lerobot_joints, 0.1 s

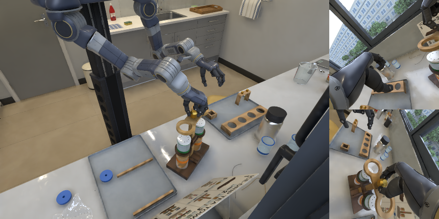R joints -37 52 49 74 -8 -89 -57, 591 -43 308, 2 -3 -100, 66 75 -1, 21, tips 15 27 124, 24 63 125, 6 64 126, -10 43 56, -22 42 51. L joints 69 19 -79 111 3 -53 19, 542 201 312, 43 -1 -90, -90 2 -43, 72, tips 15 -3 125, 24 -90 125, 6 -90 125, -10 -40 66, -22 -39 59. Torso joints 780. Base. Camera 872 -546 800, -51 58 -64, 76 65 -1
{"right_j1.pos": -37.0, "right_j2.pos": 51.9, "right_j3.pos": 48.6, "right_j4.pos": 73.8, "right_j5.pos": -7.8, "right_j6.pos": -88.6, "right_j7.pos": -57.1, "right_grip.pos": 22, "right_thumb_x.pos": 14.8, "right_thumb_y.pos": 27.3, "right_thumb_z.pos": 124.3, "right_index_x.pos": 24.0, "right_index_y.pos": 63.1, "right_index_z.pos": 125.3, "right_middle_x.pos": 6.5, "right_middle_y.pos": 64.1, "right_middle_z.pos": 125.6, "right_ring_x.pos": -10.0, "right_ring_y.pos": 42.9, "right_ring_z.pos": 55.8, "right_little_x.pos": -22.0, "right_little_y.pos": 42.0, "right_little_z.pos": 50.8, "left_j1.pos": 69.4, "left_j2.pos": 19.3, "left_j3.pos": -79.1, "left_j4.pos": 111.0, "left_j5.pos": 2.5, "left_j6.pos": -53.4, "left_j7.pos": 18.9, "left_grip.pos": 75, "left_thumb_x.pos": 14.5, "left_thumb_y.pos": -2.9, "left_thumb_z.pos": 124.5, "left_index_x.pos": 23.8, "left_index_y.pos": -90.4, "left_index_z.pos": 125.4, "left_middle_x.pos": 6.3, "left_middle_y.pos": -90.3, "left_middle_z.pos": 125.2, "left_ring_x.pos": -10.3, "left_ring_y.pos": -39.8, "left_ring_z.pos": 65.9, "left_little_x.pos": -21.8, "left_little_y.pos": -38.9, "left_little_z.pos": 59.4, "t1.pos": 779.7, "forward.pos": 0.0, "left.pos": 0.0, "turn_left.pos": 0.0}

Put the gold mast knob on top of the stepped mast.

{"right_j1.pos": -37.6, "right_j2.pos": 51.6, "right_j3.pos": 48.8, "right_j4.pos": 74.3, "right_j5.pos": -8.4, "right_j6.pos": -87.8, "right_j7.pos": -55.7, "right_grip.pos": 6, "right_thumb_x.pos": 16.8, "right_thumb_y.pos": 49.2, "right_thumb_z.pos": 117.4, "right_index_x.pos": 22.2, "right_index_y.pos": 53.0, "right_index_z.pos": 122.5, "right_middle_x.pos": 6.0, "right_middle_y.pos": 53.1, "right_middle_z.pos": 121.4, "right_ring_x.pos": -10.1, "right_ring_y.pos": 43.1, "right_ring_z.pos": 55.6, "right_little_x.pos": -21.6, "right_little_y.pos": 42.1, "right_little_z.pos": 50.8, "left_j1.pos": 69.3, "left_j2.pos": 19.4, "left_j3.pos": -79.0, "left_j4.pos": 110.9, "left_j5.pos": 2.5, "left_j6.pos": -53.5, "left_j7.pos": 19.0, "left_grip.pos": 76, "left_thumb_x.pos": 14.6, "left_thumb_y.pos": -2.1, "left_thumb_z.pos": 124.5, "left_index_x.pos": 23.8, "left_index_y.pos": -90.5, "left_index_z.pos": 125.4, "left_middle_x.pos": 6.3, "left_middle_y.pos": -90.5, "left_middle_z.pos": 125.2, "left_ring_x.pos": -10.3, "left_ring_y.pos": -39.7, "left_ring_z.pos": 65.8, "left_little_x.pos": -21.5, "left_little_y.pos": -38.8, "left_little_z.pos": 59.4, "t1.pos": 779.6, "forward.pos": 0.0, "left.pos": 0.0, "turn_left.pos": 0.0}
